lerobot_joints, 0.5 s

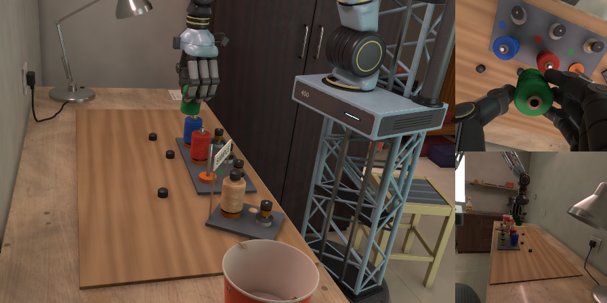R joints 7 14 -5 125 2 40 -104, 550 -104 220, 1 0 -100, -1 100 0, 47, tips 0 -34 176, 30 27 177, 0 37 179, -30 27 177. Torso joints 526. Camera 1171 1009 623, -52 -75 -41, -85 52 11
{"j1.pos": 7.3, "j2.pos": 14.4, "j3.pos": -5.1, "j4.pos": 125.0, "j5.pos": 1.7, "j6.pos": 40.2, "j7.pos": -104.2, "grip.pos": 31, "thumb_x.pos": 0.0, "thumb_y.pos": -33.5, "thumb_z.pos": 175.8, "index_x.pos": 30.3, "index_y.pos": 27.0, "index_z.pos": 177.4, "middle_x.pos": 0.0, "middle_y.pos": 37.0, "middle_z.pos": 179.2, "ring_x.pos": -30.3, "ring_y.pos": 27.4, "ring_z.pos": 177.3, "t1.pos": 525.8}

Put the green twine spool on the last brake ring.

{"j1.pos": -2.6, "j2.pos": 14.1, "j3.pos": -0.4, "j4.pos": 124.8, "j5.pos": 0.1, "j6.pos": 41.0, "j7.pos": -90.9, "grip.pos": 21, "thumb_x.pos": 0.0, "thumb_y.pos": -28.7, "thumb_z.pos": 174.9, "index_x.pos": 30.3, "index_y.pos": 27.6, "index_z.pos": 177.5, "middle_x.pos": 0.0, "middle_y.pos": 27.3, "middle_z.pos": 176.7, "ring_x.pos": -30.3, "ring_y.pos": 27.9, "ring_z.pos": 177.4, "t1.pos": 525.8}
